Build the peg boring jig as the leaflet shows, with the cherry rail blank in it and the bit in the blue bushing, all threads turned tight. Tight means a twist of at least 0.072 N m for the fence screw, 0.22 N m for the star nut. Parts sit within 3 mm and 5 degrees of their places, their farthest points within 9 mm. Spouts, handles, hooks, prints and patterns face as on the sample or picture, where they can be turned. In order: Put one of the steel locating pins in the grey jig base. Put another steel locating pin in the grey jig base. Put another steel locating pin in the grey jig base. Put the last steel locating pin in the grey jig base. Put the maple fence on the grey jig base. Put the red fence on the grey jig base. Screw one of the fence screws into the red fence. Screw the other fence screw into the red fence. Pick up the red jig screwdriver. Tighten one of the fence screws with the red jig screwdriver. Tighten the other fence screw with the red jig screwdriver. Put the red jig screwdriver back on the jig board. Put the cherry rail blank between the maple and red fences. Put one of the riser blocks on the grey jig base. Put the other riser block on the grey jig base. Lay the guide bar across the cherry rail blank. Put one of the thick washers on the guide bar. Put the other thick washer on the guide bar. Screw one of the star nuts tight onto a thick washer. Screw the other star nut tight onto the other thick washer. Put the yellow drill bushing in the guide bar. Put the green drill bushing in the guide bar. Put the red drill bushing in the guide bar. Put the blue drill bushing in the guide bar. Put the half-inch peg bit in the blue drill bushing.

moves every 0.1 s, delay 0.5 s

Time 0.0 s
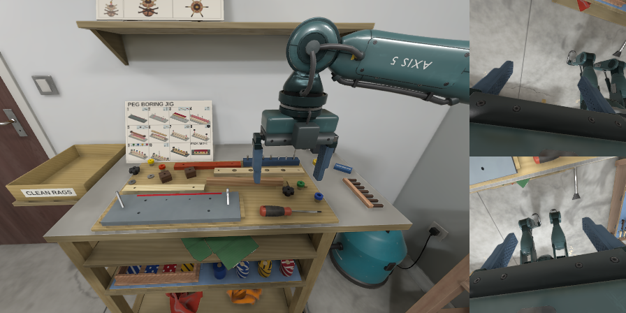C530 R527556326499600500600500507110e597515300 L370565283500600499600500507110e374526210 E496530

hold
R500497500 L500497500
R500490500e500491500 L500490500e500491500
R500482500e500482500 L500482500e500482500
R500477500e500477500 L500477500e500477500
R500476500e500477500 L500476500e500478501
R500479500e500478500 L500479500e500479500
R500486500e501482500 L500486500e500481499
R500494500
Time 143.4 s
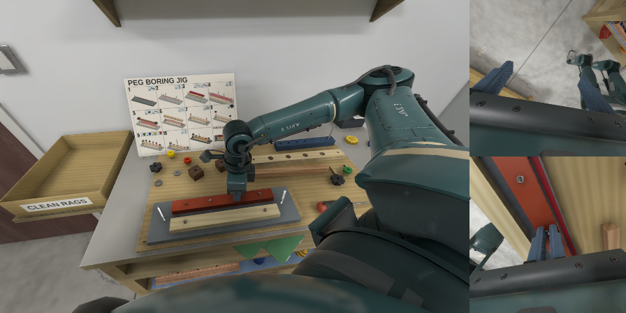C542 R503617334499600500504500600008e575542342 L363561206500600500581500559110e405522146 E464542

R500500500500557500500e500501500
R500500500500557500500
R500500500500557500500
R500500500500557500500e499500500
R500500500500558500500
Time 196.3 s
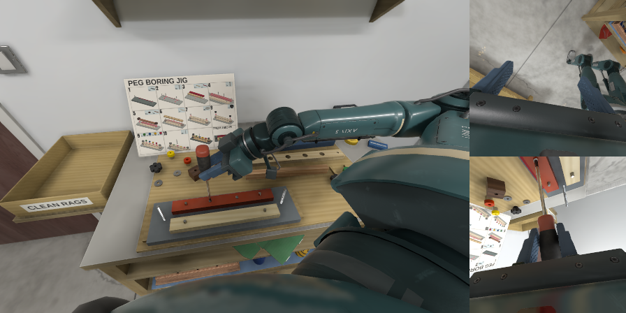C542 R482585331421561505496502400030e600546326 L363562206500600500581500559110e405522146 E464542

R500500499500467500500e482501517
R500499498500463501500
R500498497500463501500
R501499497499463501500e462503525
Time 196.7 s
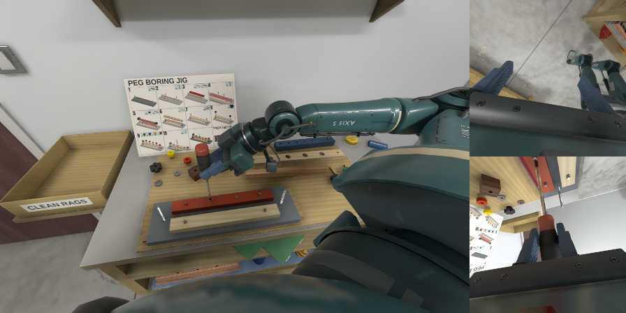C542 R482584331422562493510502401030e599546326 L363562206500600500581500559110e405522146 E464542

R501500498500463500500
R502500499500462500500
R502500498500462500500
R502500499500463500500
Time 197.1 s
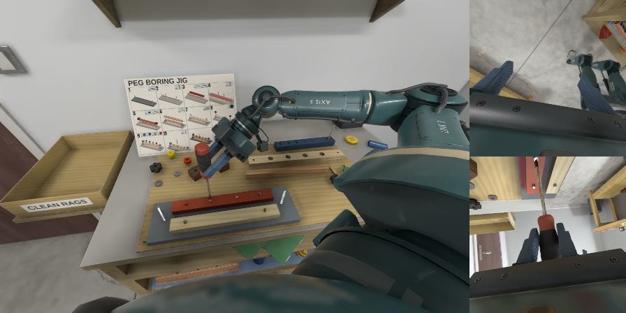C542 R482584330434562458555502417030e592547332 L363562206500600500581500559110e405522146 E464542

R502500499500463500500
R502500499500465500500
R502500500501469500500e457496505
R501500501501477500500
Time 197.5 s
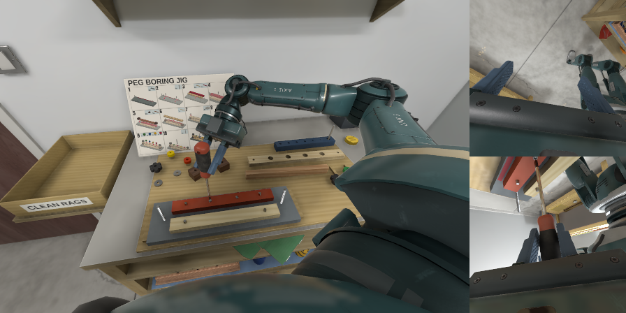C542 R482583330465562429590502457030e575548342 L363561206500600500581500559110e405522146 E464542

R501500500500488500500
hold
hold
hold
